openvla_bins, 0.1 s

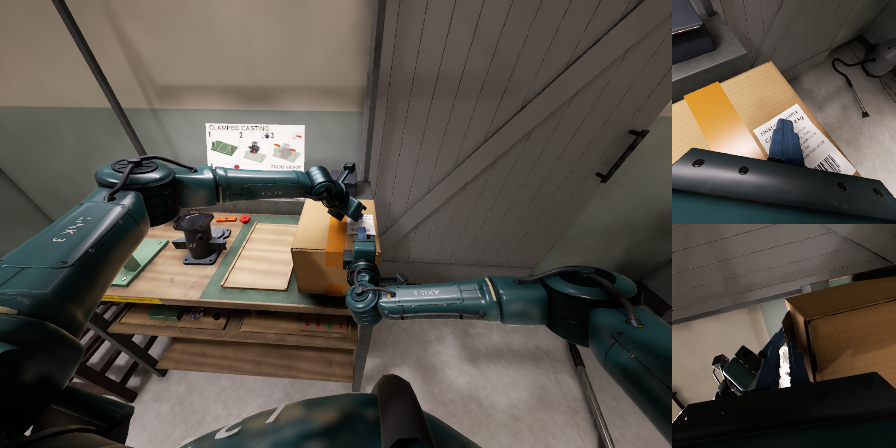R 66 27 583, 6 -58 81, 0 81 58, 13. L 67 -27 665, 50 29 82, 66 49 -58, 0. Base. Head 13 39. Camera 605, 0 -78 -62

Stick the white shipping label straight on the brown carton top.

128 134 120 128 128 128 30 128 128 128 128 128 128 0 128 128 128 128 128
